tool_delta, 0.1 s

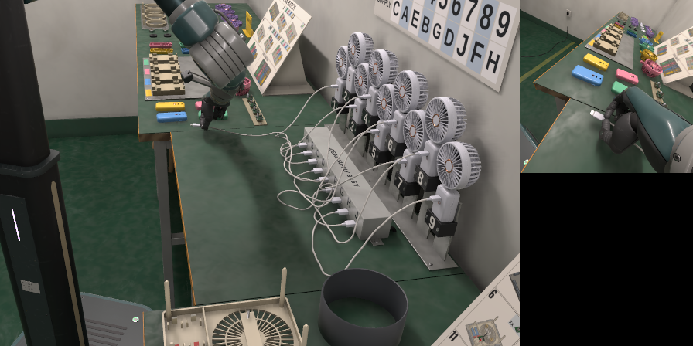R -136 648 1348, -25 97 -4, -13 0 99, 0, tips 18 37 106, 19 52 108, 7 44 67, -10 41 59, -21 40 54. Base. Camera 1470, 2 51 86, 100 -4 0

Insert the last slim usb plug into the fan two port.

R501500490501500502500t501510495i502491494m500501499r500501499l500501499
